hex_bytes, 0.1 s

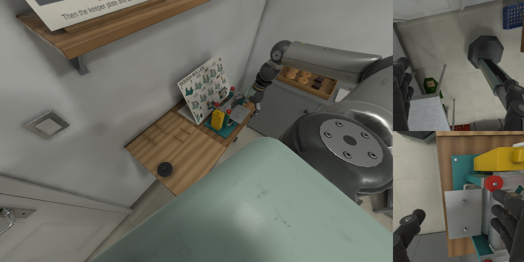R 253 573 521, -19 98 0, -78 -15 60, 94, tips 0 -58 146, 23 55 147, 0 54 147, -23 55 147. L -522 188 -149, 1 100 1, 81 -2 59, 126, tips 0 76 145, 23 -74 147, 0 -74 147, -23 -74 147. Base. Head -36 56. Camera 766, 0 83 55, 100 0 0

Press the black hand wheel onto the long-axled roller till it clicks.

8D38CA78F8147E97FD44A80081E8098007EA8008007E58008007EF80D8047FD802800800800000800800800800800800800800800800800800800800800800800
